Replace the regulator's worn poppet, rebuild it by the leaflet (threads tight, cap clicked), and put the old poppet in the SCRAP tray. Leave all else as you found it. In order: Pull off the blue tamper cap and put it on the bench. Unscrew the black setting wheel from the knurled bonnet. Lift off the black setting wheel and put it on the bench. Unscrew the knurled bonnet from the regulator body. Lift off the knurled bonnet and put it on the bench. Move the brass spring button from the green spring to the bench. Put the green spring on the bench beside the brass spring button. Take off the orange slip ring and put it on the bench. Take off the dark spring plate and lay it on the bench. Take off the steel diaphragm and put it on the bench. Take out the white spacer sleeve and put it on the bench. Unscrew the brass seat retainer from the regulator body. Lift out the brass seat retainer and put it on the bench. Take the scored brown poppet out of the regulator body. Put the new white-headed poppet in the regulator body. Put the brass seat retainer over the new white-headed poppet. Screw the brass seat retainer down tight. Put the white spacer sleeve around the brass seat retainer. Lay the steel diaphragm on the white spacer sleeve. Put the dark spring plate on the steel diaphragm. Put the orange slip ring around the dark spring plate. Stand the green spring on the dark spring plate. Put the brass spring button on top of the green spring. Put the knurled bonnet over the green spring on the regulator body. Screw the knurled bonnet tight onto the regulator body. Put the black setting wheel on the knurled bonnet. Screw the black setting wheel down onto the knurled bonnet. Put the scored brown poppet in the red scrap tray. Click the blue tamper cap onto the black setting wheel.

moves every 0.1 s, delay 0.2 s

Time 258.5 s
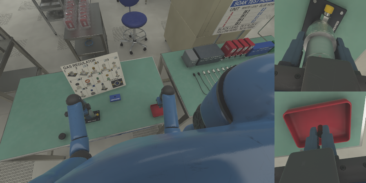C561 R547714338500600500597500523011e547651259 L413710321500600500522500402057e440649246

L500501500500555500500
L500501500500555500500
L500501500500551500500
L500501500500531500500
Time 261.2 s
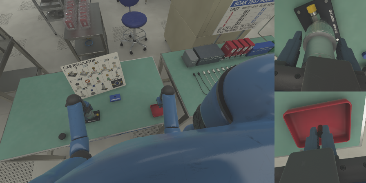C561 R547714338500600500597500523011e547651259 L413710321500600500499500400067e440649246

L500500500500446500500
L500499500500446500500
L500499500500445500500
L500500499500445500500
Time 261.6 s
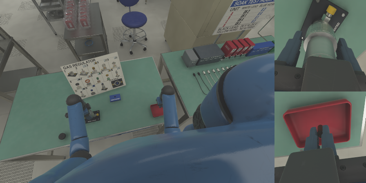C561 R547714338500600500597500523011e547651258 L413710321500600500566500425067e440649246

L500500499500446500500
L500500500500446500500
L500500500500446500500
L500499500500446499500
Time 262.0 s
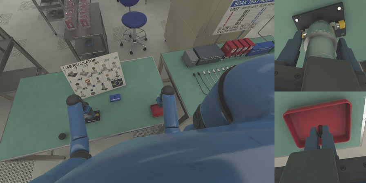C561 R547714338500600500597500523011e547651259 L413711321500600500600500499067e440649246

L500499500500445499500
L500500500500445500500
L500500500500446500500
L500500500500446500500
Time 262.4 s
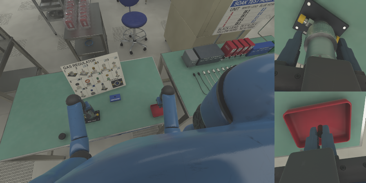C561 R547714338500600500597500523011e547651258 L413710321500600500568500573067e440649246

L500499500500445500500
L500499500500446500500
L500500500500446500500
L500500500500446500500
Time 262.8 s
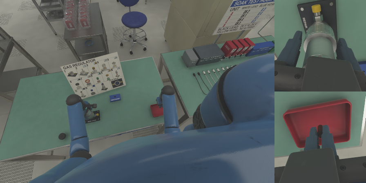C561 R547714338500600500597500523011e547651258 L412710321500600500492500600067e440649246

L500500500500446500500
L500500500500446500500
L500500500500445500500
L501499500500445500500
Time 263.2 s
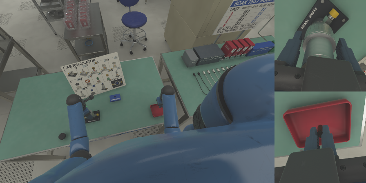C561 R547714338500600500597500523011e547651258 L412710321500600500421500561067e440649246

L501499499500446500500
L500500499500460500500
L500500500500482500500
hold
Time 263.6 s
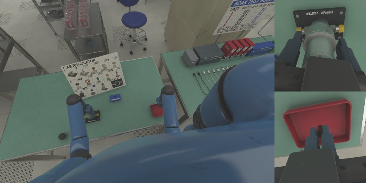C561 R547714338500600500597500523011e547651258 L413710321500600500400500491067e440649246

L500500500500500500460
L500500500500501500460
L500499500500500500460
L500499500500500500500
L500500500500500500460
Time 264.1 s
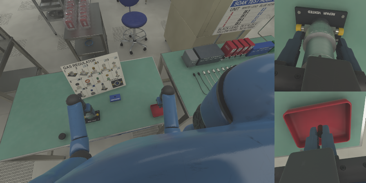C561 R547714338500600500597500523011e547651258 L413710321500600500401500487066e440649246

L499500500500500500490
L499500500500500500490
L499500500500515500490
L499500500500537500500
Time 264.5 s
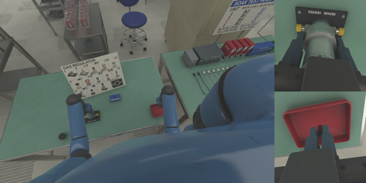C561 R547714338500600500597501523011e546651259 L413710321500600500401500487057e440649246

L499500500500550500500
L499500500501554500500
L499500500501555500500
L499500500500556500500
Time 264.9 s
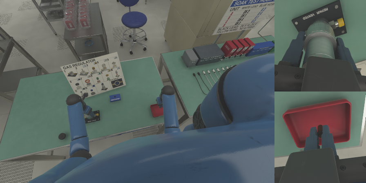C561 R547714338500600500597501523011e546651258 L413710321500600500420500560057e440649246

L499500500500556500500
L499500500500555500500
L499500500500555500500
L499500500500555500500
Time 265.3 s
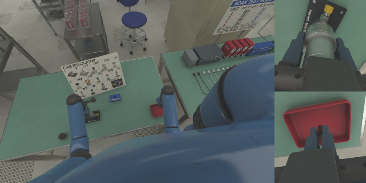C561 R547714338500600500597501523011e546651259 L413710321500600500481500598057e440649246

L499500500501555500500
L499500500501555500500
L499500500501555500500
L499500500501556500500
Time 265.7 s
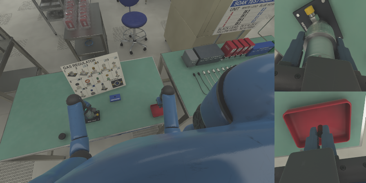C561 R547714338500600500597501523011e546651258 L413710321500600500560500580057e440649246

L499500500500556500500
L499500500500555500500
L499500500500555500500
L499500500500555500500
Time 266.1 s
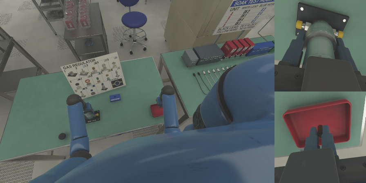C561 R547714338500600500597501523011e546651259 L413711321500600500600500509057e440649246

L499500500500555500500
L499500500500555500500
L499500500500555500500
L499500500500555500500
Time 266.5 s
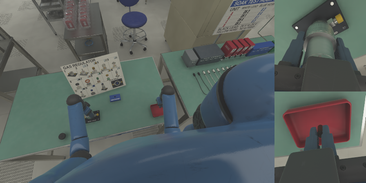C561 R547714338500600500597501523011e546651258 L413711321500600500574500432057e440649246

L499501500500555500500
L499501500500555500500
L499501500500555500500
L499501500500555500500
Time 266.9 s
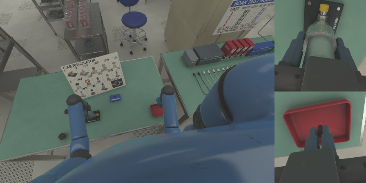C561 R547714338500600500597501523011e546651259 L413711321500600500499500400057e440649246

L499501500500555500500
L499501500500554500500
L499501500500540500500
L499501500500518500500
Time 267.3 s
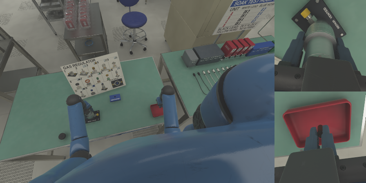C561 R547714338500600500597501523011e546651259 L413711321500600500426500433057e440649246

hold
hold
L499501500500500500511
hold
hold
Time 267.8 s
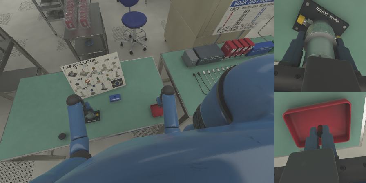C561 R547714338500600500597501523011e546651259 L413711321500600500416500446057e440649246

hold
L500500500500495500500
L500499499500475500500
L501499499500455500500
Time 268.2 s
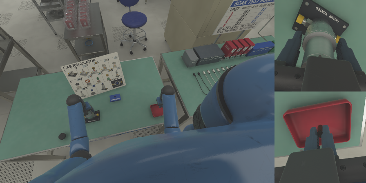C561 R547714338500600500597500523011e547651258 L413711321500600500418500443068e440649246

L501499500500446500500
L500500500500445500500
L500500500500446500500
L500500500500446500500
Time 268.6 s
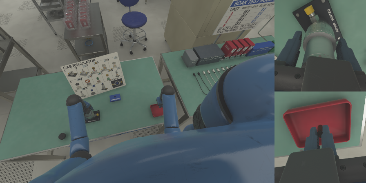C561 R547714338500600500597500523011e547651259 L413711321500600500479500402068e440649246

L500500500500446500500
L500500500500446499500
L500499500500445499500
L500499500500445500500
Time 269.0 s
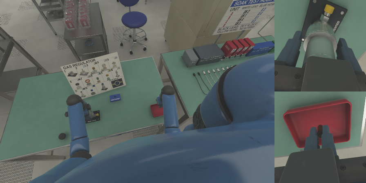C561 R547714338500600500597500523011e547651258 L413711321500600500558500418068e440649246

L500500500499446500500
L500500499499446500500
L500499500500446500500
L500500500500446500500
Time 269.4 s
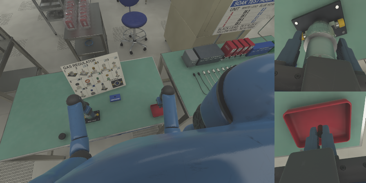C561 R547714338500600500597500523011e547651258 L413711321500600500599500488068e440649246

L500500500500445500500
L500499500500445500500
L500499499500446500500
L500500499500446500500
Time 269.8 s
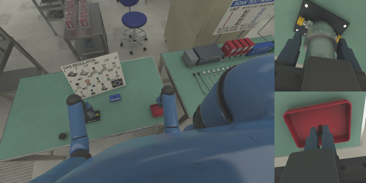C561 R547714338500600500597500523011e547651258 L413711321500600500575500566068e440649246

L500500500500446500500
L500500500500446500500
L500500500500446500500
L500500500500445500500
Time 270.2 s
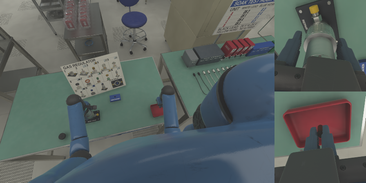C561 R547714338500600500597500523011e547651258 L413711321500600500502500600068e440649246

L500499500500445500500
L500499500500446500500
L500500500500446500500
L500500500500445500500
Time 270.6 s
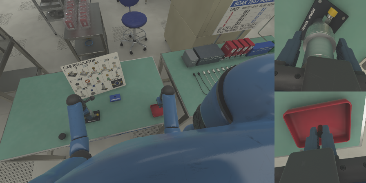C561 R547714338500600500597500523011e547651258 L412711321500600500427500569068e440649246

L500500500500446500500
L500499500500451500500
L500500499500471500500
hold
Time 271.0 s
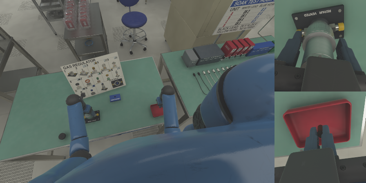C561 R547714338500600500597500523011e547651258 L412711321501600500400501495068e440649246

L500500500500499500500
L500499500500500500460
L501499500500500500460
L501500500500500500460
L500500500
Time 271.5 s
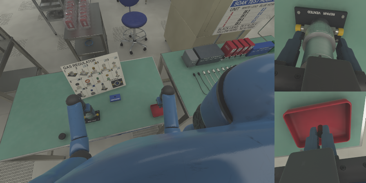C561 R547714338500600500597500523011e547651258 L412711321501600500401501487068e440649246

L500500500500500500460
L499499500500500501490
L499499500500506501490
L499500500500526501490
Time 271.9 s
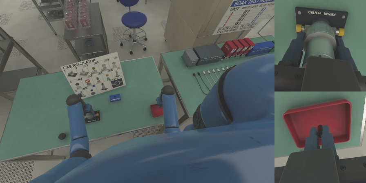C561 R547714338500600500597500523011e547651258 L413711321501600500401501487057e440649246

L499500500500545501500
L499500500501553501500
L499500500501554500500
L499500500501554500500
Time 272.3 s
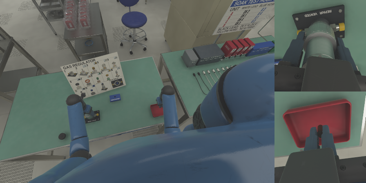C561 R547714338500600500597500523011e547651259 L413711321501600500406501534057e440649246

L499500500501555500500
L499500500501555500500
L499500500501554500500
L499500500501554500500
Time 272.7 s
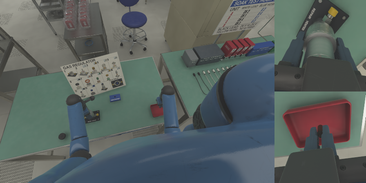C561 R547714338500600500597501523011e546651258 L413711321501600500462501592057e439649246

L499500500501555500500
L500500500501555500500
L500500500501554500500
L499500500501554500500
